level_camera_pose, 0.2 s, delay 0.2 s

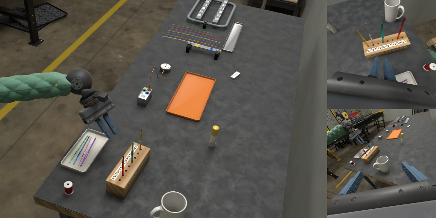R 161 857 502, -21 38 90, 98 5 20, 110. L -105 933 921, 55 75 -38, -73 21 -65, 13. Camera 1068, 5 66 75, 100 -8 0
R540714375479538590598505520110 L474733480555575462427521435013

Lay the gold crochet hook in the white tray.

L485727485575549456448504415013
